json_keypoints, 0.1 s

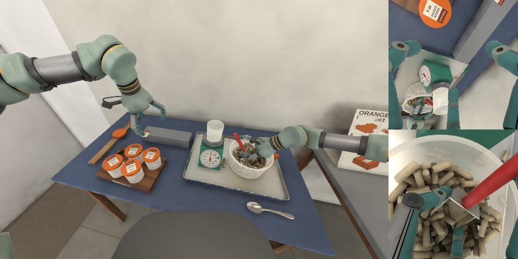R 521 -245 861, 29 55 -78, 87 -49 -2, 89, tips 0 -11 147, 68 41 144, -53 42 145. L 516 177 1069, 26 -5 -96, 67 73 15, 96, tips 0 56 147, 49 -28 147, -48 -28 147. Base. Head 0 40. Camera 110 -1 1368, 76 0 -65, 0 -100 0
{"right": {"points": [486.3, -311.2, 955.1, 473.5, -218.8, 862.1, 568.9, -271.7, 860.3], "thumb": [0.0, -10.6, 147.1], "index": [68.3, 40.6, 144.1], "middle": [-53.1, 42.0, 145.1]}, "left": {"points": [484.6, 183.1, 1184.7, 554.8, 219.5, 1077.4, 477.0, 135.3, 1060.6], "thumb": [0.0, 56.0, 146.7], "index": [48.6, -27.8, 146.8], "middle": [-48.3, -27.8, 146.8]}, "base": [0.0, 0.0, 0.000], "head": [0.000, 0.699]}

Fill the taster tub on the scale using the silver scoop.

{"right": {"points": [478.7, -319.7, 956.8, 465.5, -238.3, 857.7, 547.1, -284.9, 853.2], "thumb": [0.0, 11.7, 133.4], "index": [65.9, 30.9, 146.2], "middle": [-48.4, 20.5, 146.8]}, "left": {"points": [485.7, 183.1, 1184.7, 555.9, 219.8, 1077.5, 477.7, 135.2, 1060.5], "thumb": [0.0, 56.3, 146.7], "index": [48.4, -27.6, 146.7], "middle": [-47.9, -27.4, 146.8]}, "base": [0.0, -0.1, 0.000], "head": [0.001, 0.699]}
